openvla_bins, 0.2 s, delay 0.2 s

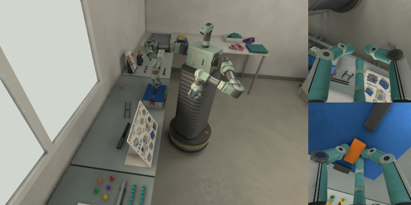R 12 -174 1850, 0 80 61, -98 -11 15, 20, tips 0 -30 149, 10 6 147, -10 6 147. L 336 -51 1521, -8 69 72, 72 54 -43, 24, tips 0 20 147, 18 -10 147, -18 -10 147. Base. Camera 1143, 2 -78 -63

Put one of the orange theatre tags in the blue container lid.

128 128 128 128 128 128 29 128 128 128 129 129 128 127 130 129 128 128 128 128 128 128 43 128 128 128 128 128 128 128 128 128 128 128 128
